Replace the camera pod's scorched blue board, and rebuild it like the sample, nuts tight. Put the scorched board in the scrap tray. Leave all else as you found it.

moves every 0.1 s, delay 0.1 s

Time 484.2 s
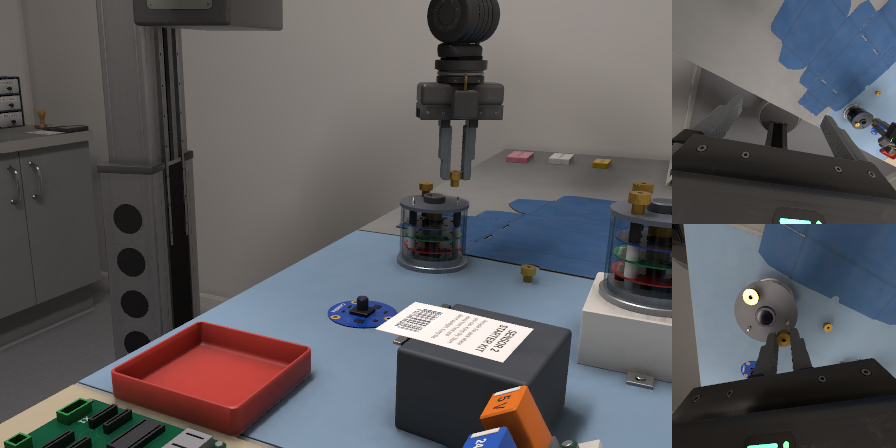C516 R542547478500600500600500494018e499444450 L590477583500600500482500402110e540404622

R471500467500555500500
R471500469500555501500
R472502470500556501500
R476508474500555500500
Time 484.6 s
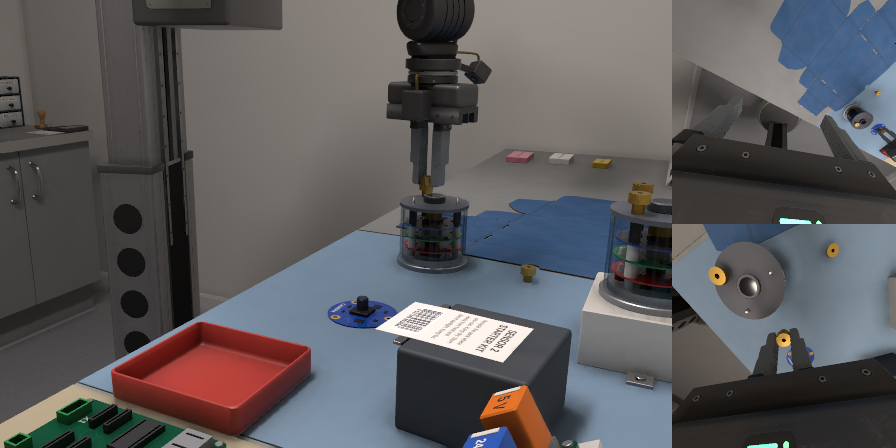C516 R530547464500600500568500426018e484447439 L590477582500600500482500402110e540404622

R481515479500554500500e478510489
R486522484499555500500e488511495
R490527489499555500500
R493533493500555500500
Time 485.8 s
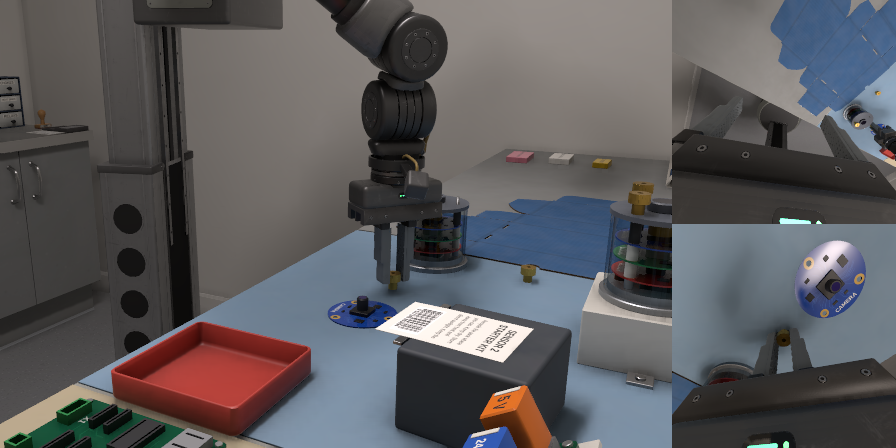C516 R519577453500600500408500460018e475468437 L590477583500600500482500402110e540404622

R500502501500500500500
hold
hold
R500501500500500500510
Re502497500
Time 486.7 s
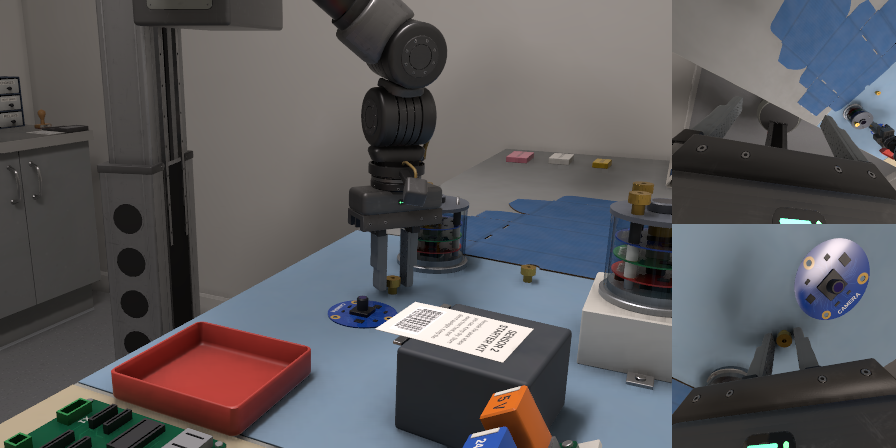C516 R519578453500600500408500461028e476468438 L590477583500600500482500402110e540404622

R500478501500508500500
R500465502500524500500
R502456505500538500500
R503453508500547500500
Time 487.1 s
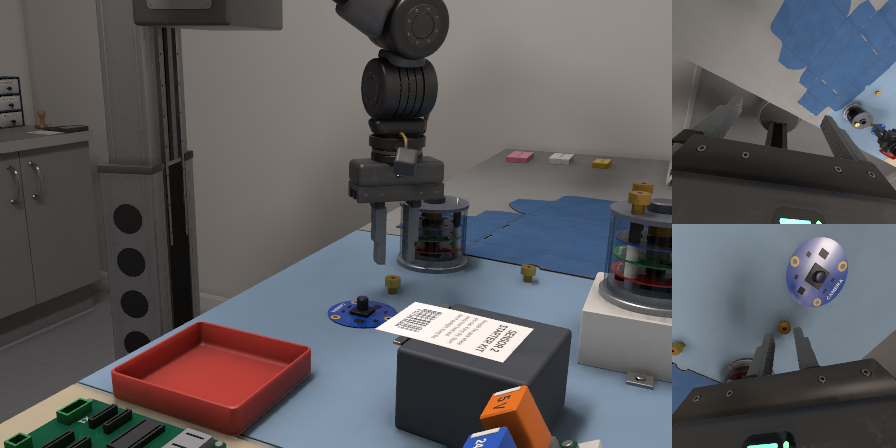C516 R519568453500600500402500482028e473464436 L590477583500600500482500402110e540404622

R505456514500551500500e500484498
R508461521500552501500e506486501
R512471530500552501500e516492506
R515484539500551501500e527495512
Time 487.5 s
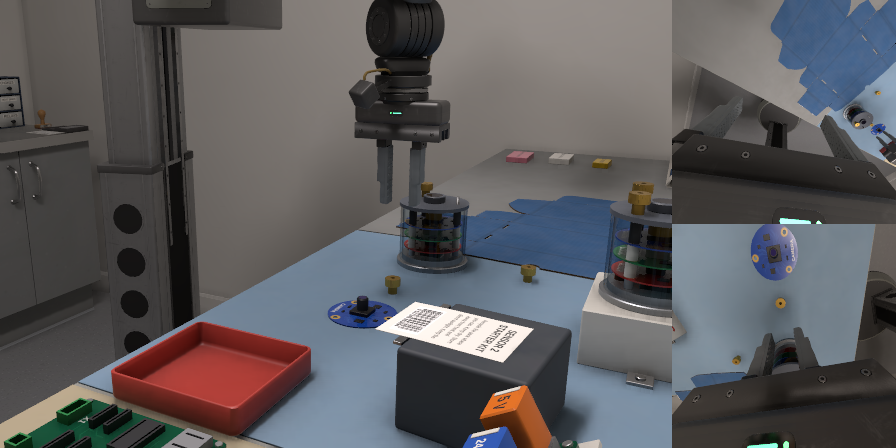C516 R522550460500600500414500550028e472458434 L590477583500600500482500402110e540404622

R517493546500549500500e535494517
R518497549501547500500e541490522
R518499548501545500500e538495523
R517500546500543500500e536502525
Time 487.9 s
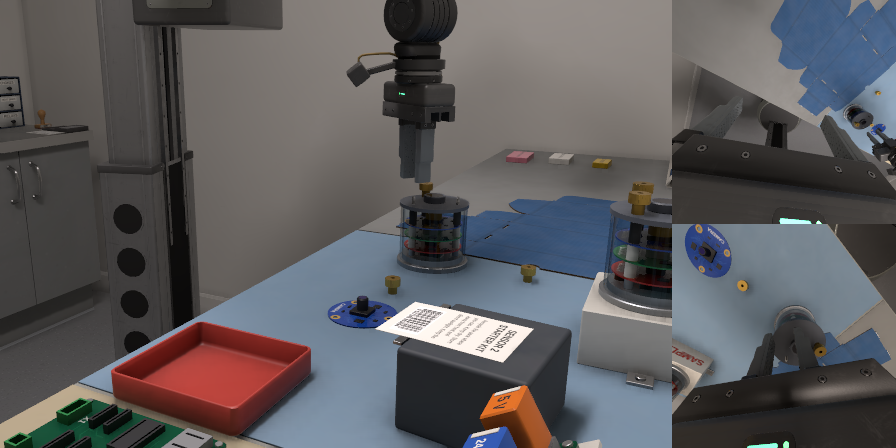C516 R529548478500600500465500593028e485455441 L590477583500600500482500402110e540404622

R514500539500536500500e532498524
R509500526500525500500e523494518
R505499515501515500500
R501500506
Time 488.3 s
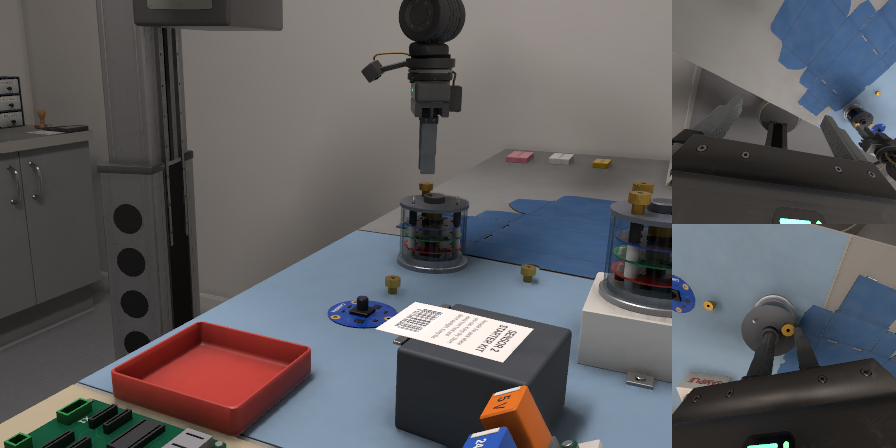C516 R534548492500600499509501600028e498454450 L590477583500600500482500402110e540404622

hold
R500500499500500500500
hold
R500503501500502500500
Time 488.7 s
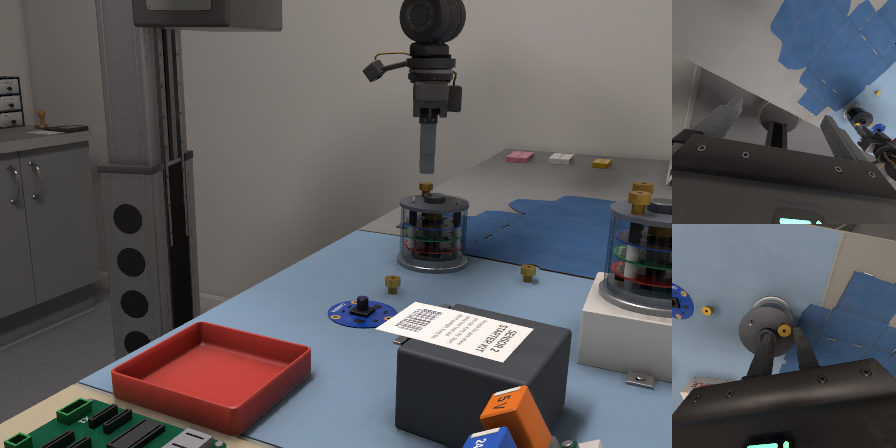C516 R535548493500600500512500599028e499454451 L590477582500600500482500402110e540404622

R500509501500507500500
R500515500500510500500
R500517499500511500500
R500513500500509500500
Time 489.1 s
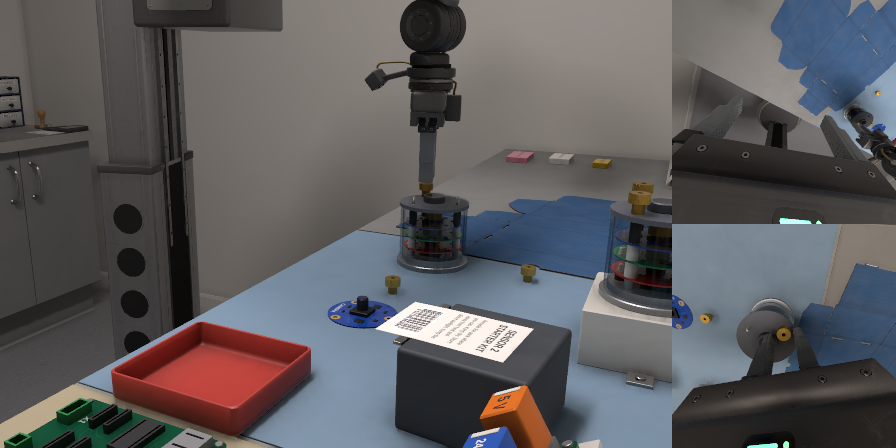C516 R535552493500600500522500598028e500456451 L590477583500600500482500402110e540404622

hold
hold
hold
hold
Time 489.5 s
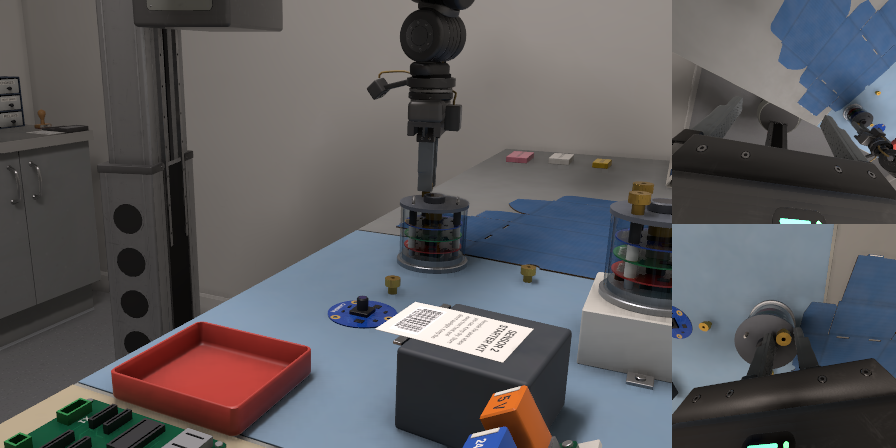C516 R535554493500600500528500596028e500459451 L590477583500600500482500402110e540404622

R499500500500500500481
hold
R500500500
hold
R500500500
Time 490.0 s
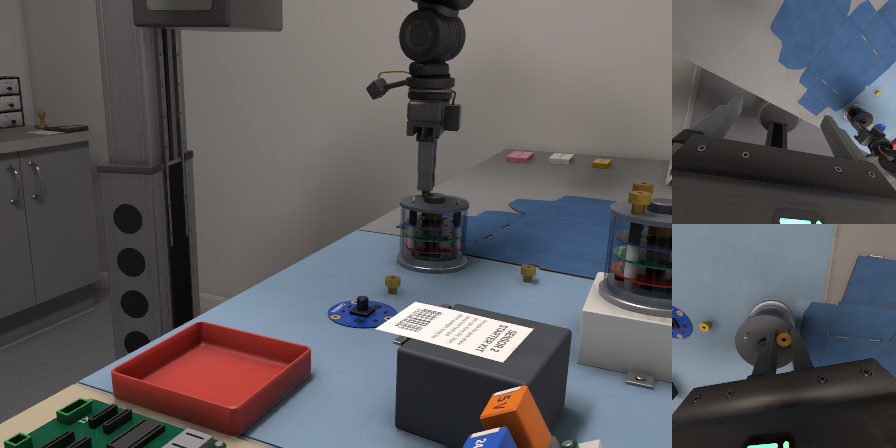C516 R535554493500600500528500596019e500459451 L590477583500600500482500402110e540404622

R500502500
R500504500500499500500
R500506500500496500500
R500507500500491500500
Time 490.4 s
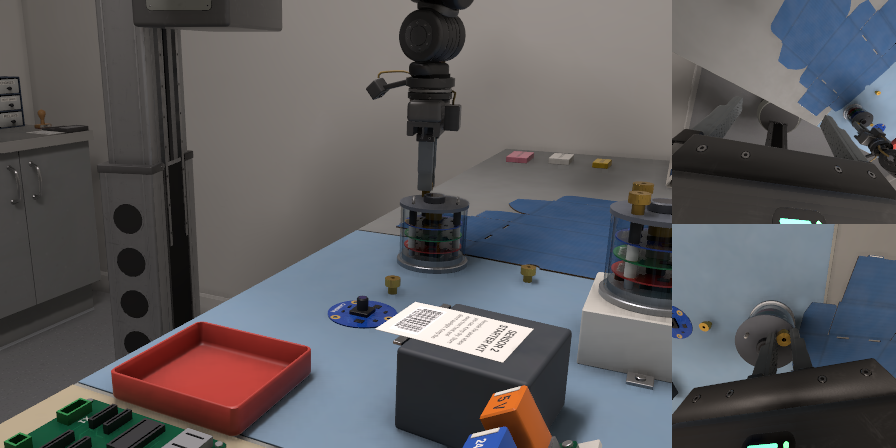C516 R535554493500600500527500596019e500459451 L589476583500600500482500402110e540404622

R500507500500481500500
R500507500500470500500
R500507500500459501500e503497503
R500507500500450501500e504493503
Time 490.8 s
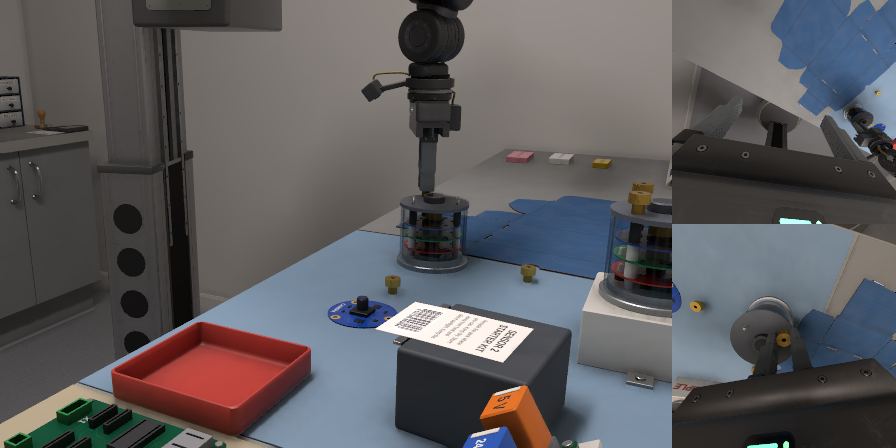C516 R535555493501600500496500600018e500458451 L589477583500600500482500402110e540404622

R500506500500443500500
R500506500500439500500
R500505500500437500500
R500505500500437500500e505492504
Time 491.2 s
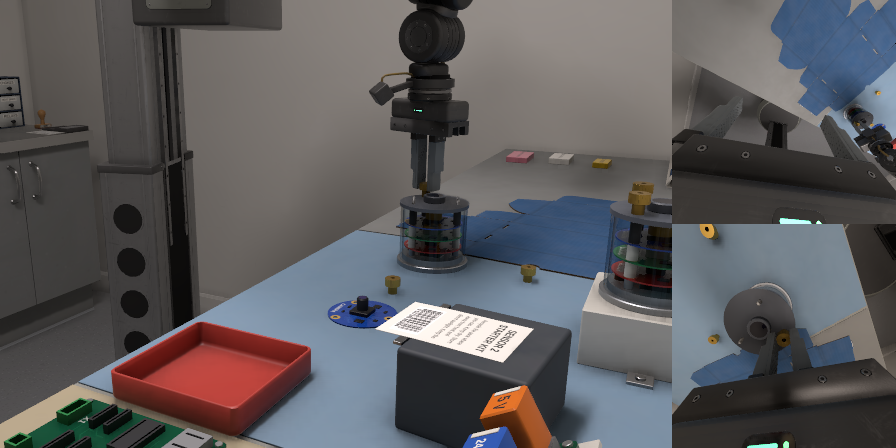C516 R535555493500600500426500567018e501455452 L589477583500600500482500402110e540404622

R500504500500437500500
R500503500500438500500
R500502500499438500500
R500501500499437500500e506491505
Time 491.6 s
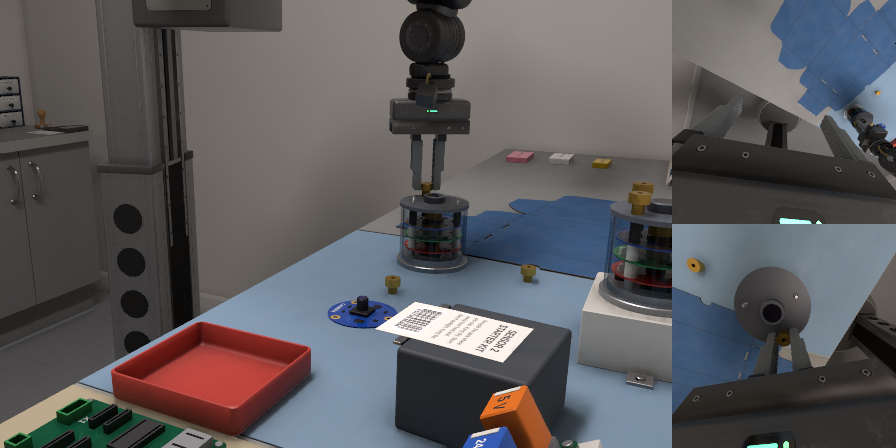C516 R535554493500600500401500486018e502452453 L590477583500600500482500402110e540405622

R500501500500438500500
R500501500500437500500e501499501 Le501500500
R500501500500438500500
R500501500500438500500e500502500 Le502500500
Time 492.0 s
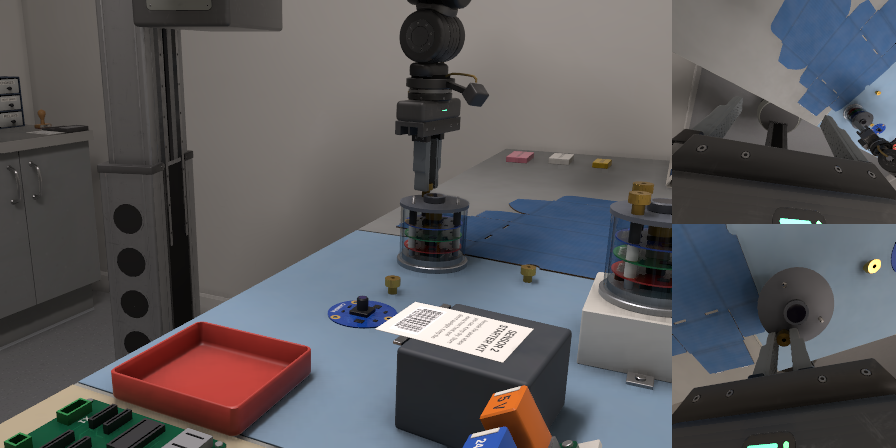C516 R535554493500600500448500415018e504449454 L590477583500600500482500402110e540404622

R500501500500438500500
R500501500500439500500
R500501500500438500500e500503500
R500501500500438500500 Le498497500
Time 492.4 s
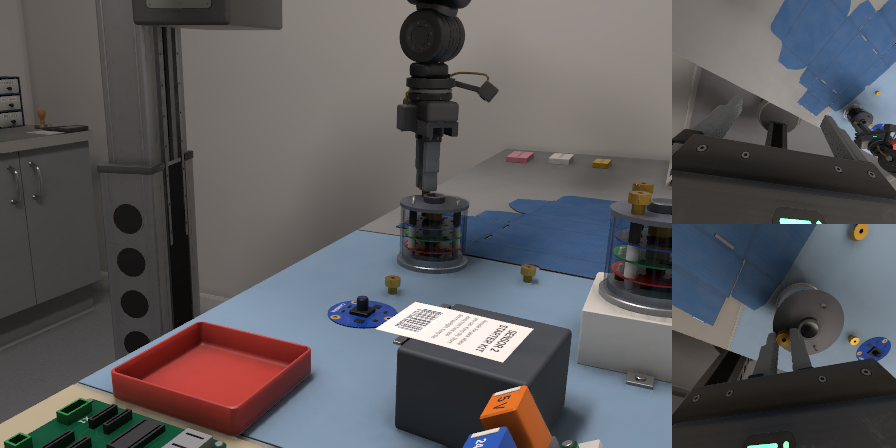C516 R535554493500600500531500405018e504448455 L590477583500600500482500402110e540404622

R500501500500438500500e501501500
R500501500500438500500e500504500
R500501500500439500500
R500501500500438500500
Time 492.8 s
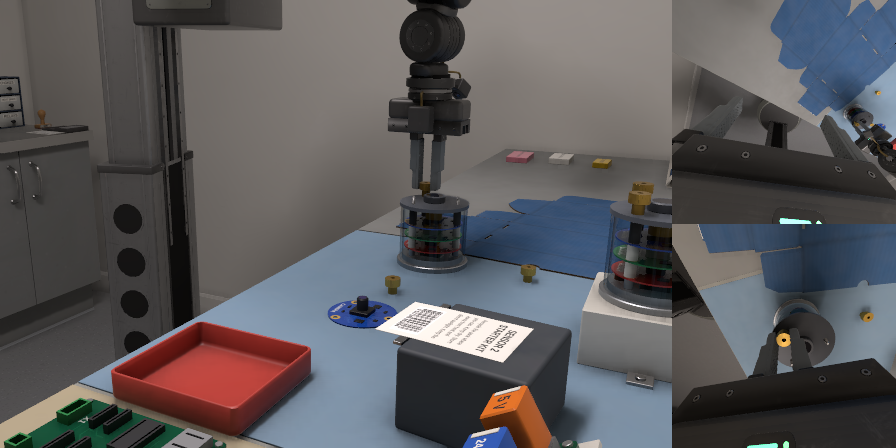C516 R535554493500600500593500463018e504449454 L590477583500600500482500402110e540404622

R500501500500438500500
R500501500500443500500
R500501500500462500500
R500501500500484500500
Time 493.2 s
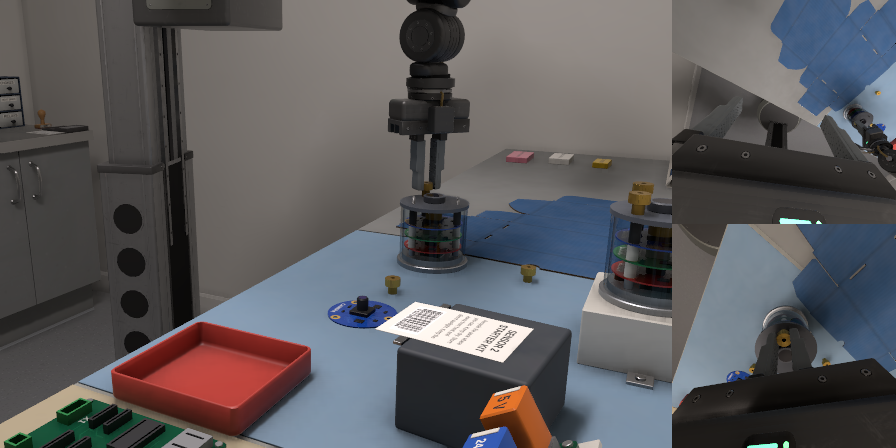C516 R535554493500600500590500543018e504447455 L590477583500600500482500402110e540404622

hold
hold
R500499500500507500510
R500498500500516500509
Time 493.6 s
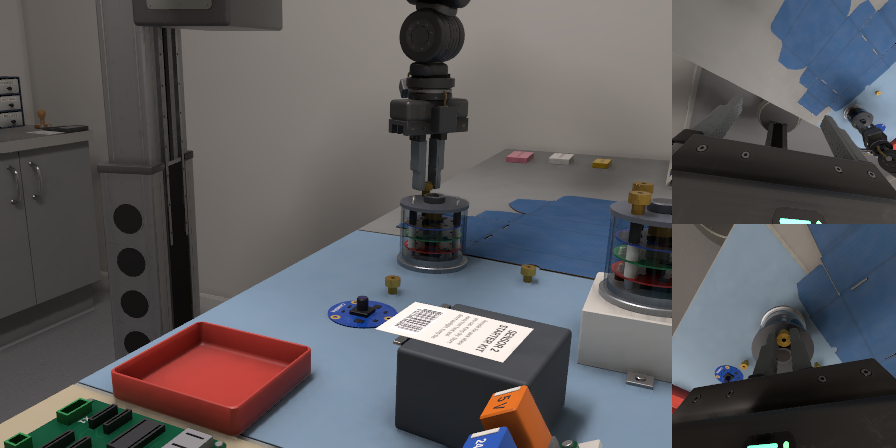C516 R535554493500600500587500549018e505447455 L590477583500600500482500402110e540404622

R500497500500534500500
R500498500500551500500
R500499500500561500500
R499500500500563500500e497508497
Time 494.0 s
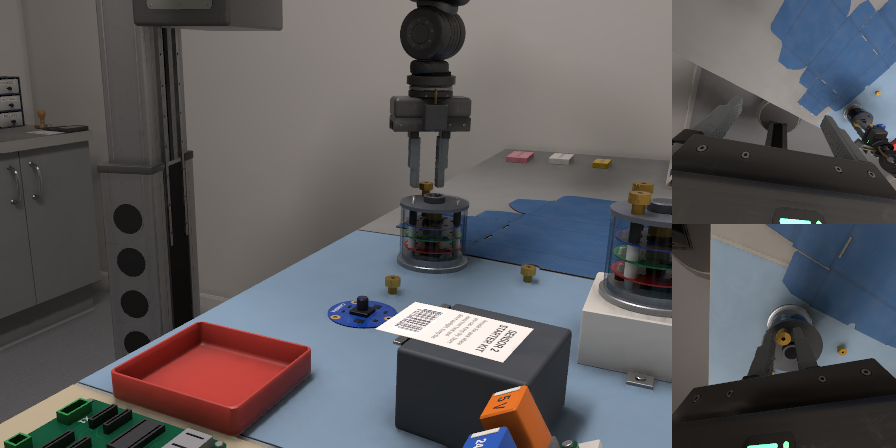C516 R535554493500600500600500496027e503449454 L590477583500600500482500402110e540404622

R500500500500564500500
R500501500500564500500
R500501500500563500500e498506498
R499500500500564500500
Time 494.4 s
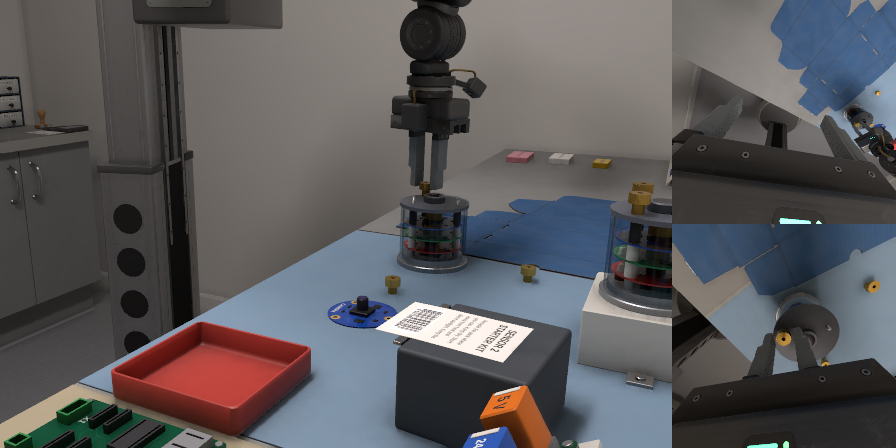C516 R535554493500600500559500419027e502452453 L590477583500600500482500402110e540403623

R500499500500563500500
R500499500500564500500
R500500501499564500500
R499500501499564500500
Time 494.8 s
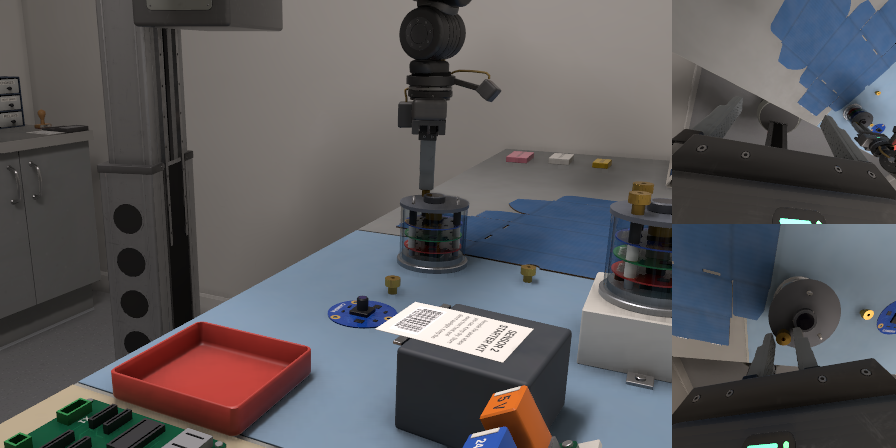C516 R535554493500600500473500404027e501455452 L590477583500600500482500402110e539404622

R500500500500563500500e498505499
R500500500500564500500
R500500500500564500500
R499500500500564500500
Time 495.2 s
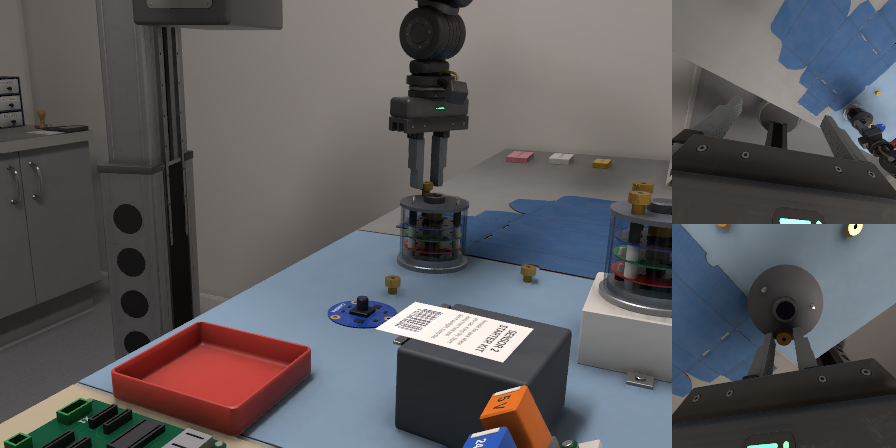C516 R535554493500600500408500461027e500458451 L590477583500600500482500402110e540404622

R500500500500563500500
R500500500500564500500e501500501
R500500501500564500500e502495501
R500499501500563500500
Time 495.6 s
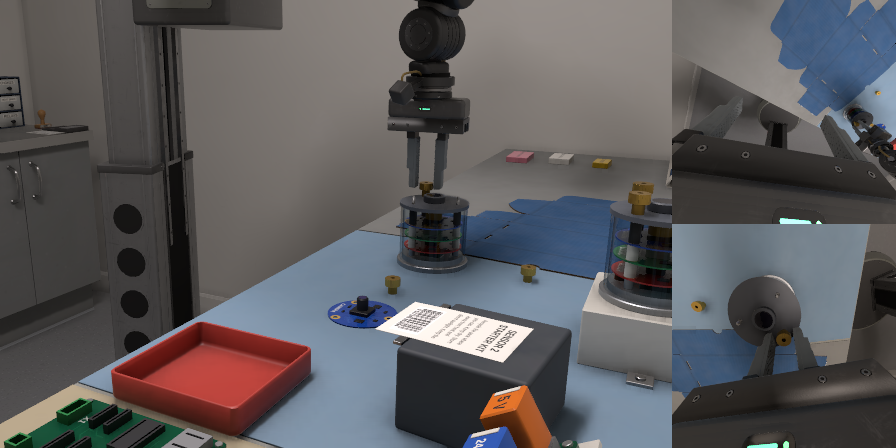C516 R535554493500600500412500548027e499461451 L590477582500600500482500402110e540404622

R499500500500563500500
R500501499500563500500e500500500
R500501500500564500500e502496501
R500501501500559500500
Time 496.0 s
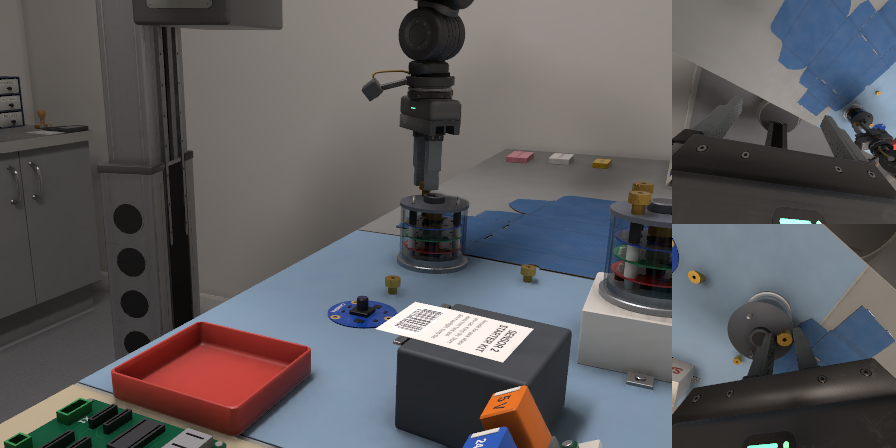C516 R535554493500600500483500598027e499461451 L590477583500600500482500402110e540404622

R500501501500538500500
R500500500500516500500
hold
hold
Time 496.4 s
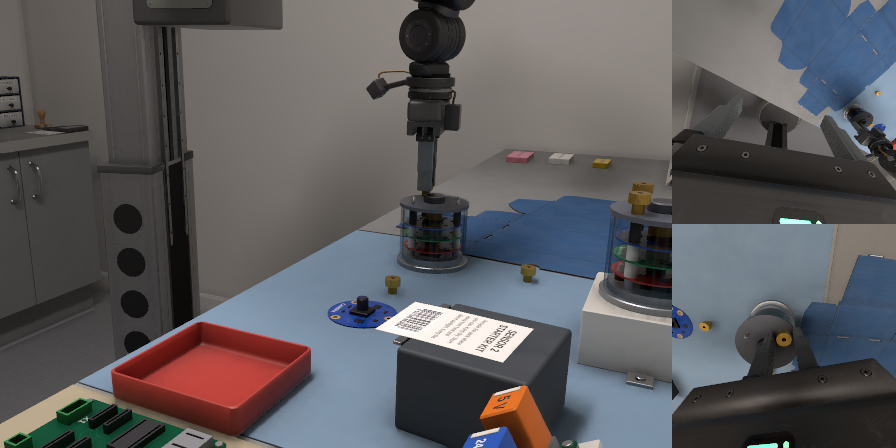C516 R535554493500600500528500596027e499461451 L590477583500600500482500402110e540404622

R500500500500500500487
hold
hold
hold
